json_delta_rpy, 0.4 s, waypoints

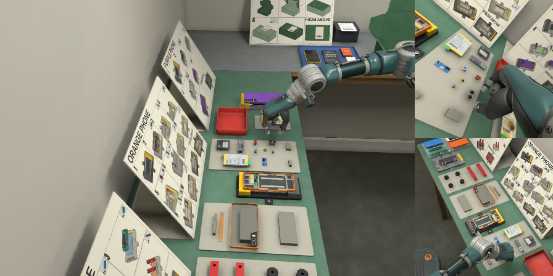R 541 -293 48, 0 0 -100, 97 25 0, 13, tips 15 27 124, 15 66 126, 7 43 74, -10 40 66, -22 39 59. Base. Camera 379 825 833, 27 -76 -59, -94 -33 -2

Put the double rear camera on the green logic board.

{"arm": {"position": {"x": 0.1, "y": 14.8, "z": -18.3}, "rotation": {"roll": -0.1, "pitch": 0.0, "yaw": 0.0}, "grip": 0.14, "thumb": {"thumb_x": 0.1, "thumb_y": 0.5, "thumb_z": 0.0}, "index": {"index_x": -0.6, "index_y": 0.8, "index_z": 0.0}, "middle": {"middle_x": 0.0, "middle_y": 0.3, "middle_z": -0.4}, "ring": {"ring_x": -0.1, "ring_y": 0.0, "ring_z": -0.6}, "little": {"little_x": 0.6, "little_y": 0.2, "little_z": -0.2}}, "base": {"forward": 0.1, "left": 0.1, "turn_left": 0.0}}
